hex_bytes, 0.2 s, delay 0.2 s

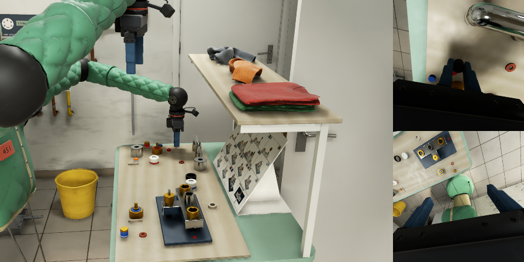R -145 216 1056, 0 100 0, -3 0 -100, 110. L -65 706 1759, 0 100 1, 15 1 -99, 20. Camera 1593, 1 35 94, 100 -3 0

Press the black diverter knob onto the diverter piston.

8017FE8008008007FF000794AA677C8008007FFE49
